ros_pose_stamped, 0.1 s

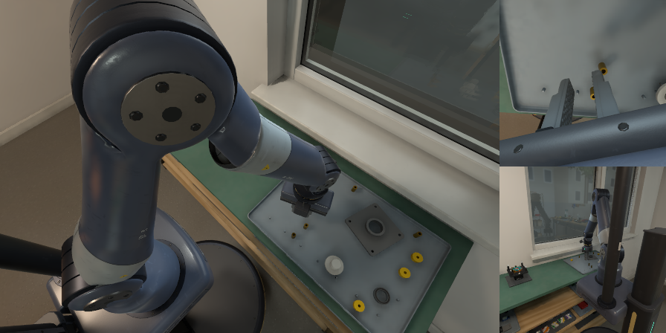R 432 -146 84, 0 1 -100, 36 -93 -1, 24. Base. Camera 207 -235 691, 32 40 -86, 70 -71 -7
pose: {position: {x: 0.4323, y: -0.1463, z: 0.0839}, orientation: {x: -0.983, y: -0.184, z: -0.002, w: 0.004}}
gripper: {position: 0.0242}
base: {forward: 0.0000, left: 0.0000, turn_left: 0.000}

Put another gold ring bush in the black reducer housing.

pose: {position: {x: 0.4286, y: -0.1742, z: 0.0683}, orientation: {x: -0.983, y: -0.184, z: -0.001, w: -0.001}}
